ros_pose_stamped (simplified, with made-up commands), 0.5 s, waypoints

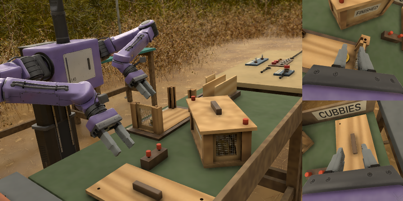R 585 -389 152, 73 -17 -67, -23 -97 0, 46. L 459 49 174, 71 -11 -70, -14 -99 1, 30. Base. Camera 1011 -995 528, -44 84 -31, 89 44 -8
right_pose: {position: {x: 0.5851, y: -0.3888, z: 0.1519}, orientation: {x: 0.907, y: -0.103, z: 0.405, w: 0.049}}
right_gripper: {position: 0.0462}
left_pose: {position: {x: 0.4588, y: 0.0490, z: 0.1742}, orientation: {x: 0.920, y: -0.064, z: 0.386, w: 0.031}}
left_gripper: {position: 0.0300}
base: {forward: 0.0000, left: 0.0000, turn_left: 0.000}

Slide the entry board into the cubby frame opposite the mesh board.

right_pose: {position: {x: 0.5854, y: -0.3881, z: 0.1521}, orientation: {x: 0.907, y: -0.104, z: 0.406, w: 0.050}}
left_pose: {position: {x: 0.4963, y: 0.2091, z: 0.1795}, orientation: {x: 0.912, y: 0.128, z: 0.386, w: -0.052}}
base: {forward: 0.0001, left: 0.0000, turn_left: 0.000}
